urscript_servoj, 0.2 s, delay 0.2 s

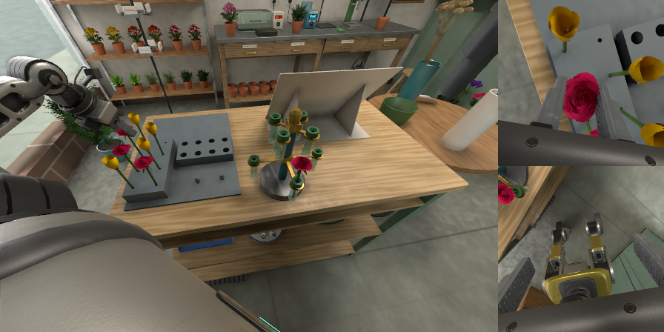R joints 144 30 -104 101 -42 97 -112, 327 -96 422, 0 0 -100, 0 -100 0, 110. L joints 122 120 -110 108 -102 77 0, 301 575 159, 42 8 -90, 17 -98 0, 31. Torso joints 473. Base. Head 30 48. Camera 108 39 484, 58 33 -74, 50 -87 0
servoj([2.5207, 0.5271, -1.8070, 1.7641, -0.7292, 1.6916, -1.9512]) # right
rq_move(0) # right
servoj([2.1236, 2.0991, -1.9191, 1.8933, -1.7874, 1.3427, -0.0069]) # left
rq_move(183) # left
set_torso([0.473])
set_base([0.000, 0.000, 0.0000])
set_head([0.5229, 0.8380])

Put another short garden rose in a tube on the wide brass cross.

servoj([2.5209, 0.5270, -1.8069, 1.7631, -0.7290, 1.6924, -1.9518]) # right
servoj([2.1670, 2.0222, -1.7287, 1.8793, -1.7190, 1.5692, 0.0183]) # left
rq_move(186) # left
